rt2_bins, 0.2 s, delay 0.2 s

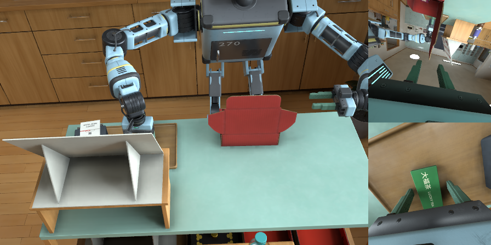R 563 -435 21, 0 -1 -100, -10 -100 1, 84. L 601 191 227, -4 -100 1, 100 -4 -1, 40. Base. Camera 1599 -212 1184, -70 -3 -72, 1 100 -6

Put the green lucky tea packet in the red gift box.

0 128 128 128 128 128 128 149 128 128 128 128 128 128 162 128 128 128
